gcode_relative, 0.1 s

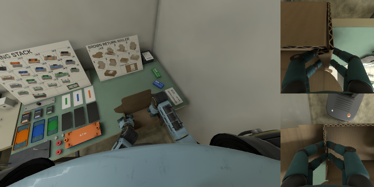R 353 -139 891, 0 0 -100, -25 97 0, 0, tips 18 -10 128, 19 3 126, -19 7 128, -19 -6 128. L 331 69 890, 60 15 -79, -25 97 0, 19, tips 18 15 129, 19 -20 128, -19 -19 129, -19 15 129. Base. Head -7 59. Camera 118 -8 1579, 51 -6 -86, -12 -99 0

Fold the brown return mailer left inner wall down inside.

T2 G91 G1 X0.0 Y0.0 Z0.0 A0.0 B0.0 C0.0 S36.4
T2 M100 (index) 0.0 1.7 0.9
T2 M100 (middle) 0.0 1.6 0.7
